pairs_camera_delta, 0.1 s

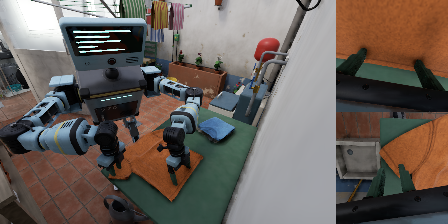R -225 252 652, -3 84 55, 38 -50 78, 29. L 65 284 688, 19 90 38, 62 -41 67, 100. Base. Camera 1409, 3 -84 -55

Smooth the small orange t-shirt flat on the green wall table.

R: position x=+0 y=+0 z=+0 | L: position x=+3 y=+2 z=-1 rotation rx=-0.1 ry=+0.0 rz=+0.0 | base forward=+0 left=+0 turn_left=+0.0
